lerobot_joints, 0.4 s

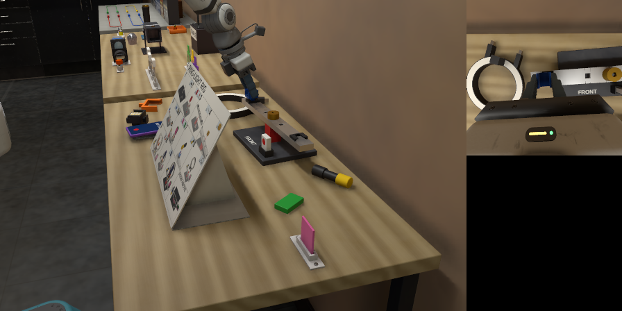R joints -7 62 74 -17 22 -149, 796 72 821, 39 -6 -92, -16 -99 -1, 27. Torso joints 543. Base. Camera 150 -961 1220, 44 78 -44, 87 -50 -2
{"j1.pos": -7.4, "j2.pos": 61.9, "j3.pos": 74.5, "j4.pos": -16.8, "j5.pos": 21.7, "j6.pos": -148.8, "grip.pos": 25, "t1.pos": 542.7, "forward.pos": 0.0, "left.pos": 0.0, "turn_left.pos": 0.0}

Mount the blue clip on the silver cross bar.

{"j1.pos": -7.0, "j2.pos": 61.8, "j3.pos": 74.9, "j4.pos": -17.7, "j5.pos": 21.7, "j6.pos": -148.5, "grip.pos": 18, "t1.pos": 542.7, "forward.pos": 0.1, "left.pos": 0.0, "turn_left.pos": 0.0}
